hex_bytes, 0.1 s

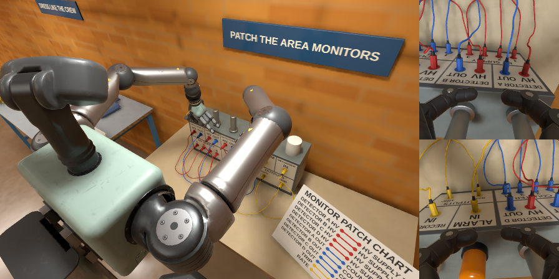R 155 778 770, 5 100 8, -80 -1 59, 26, tips 0 -23 129, 23 103 128, 0 21 131, -23 103 129. L -121 779 969, 5 100 7, -81 0 58, 27, tips 0 23 128, 23 -101 131, 0 -21 130, -23 -103 129. Base. Camera 1071, -6 68 73, 100 9 0

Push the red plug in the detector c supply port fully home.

85E7C67E98107DD7FECB580080080080080080080080080080080080082C7A683381E7B67FED108007D87FF800800800800828801800800800800800800
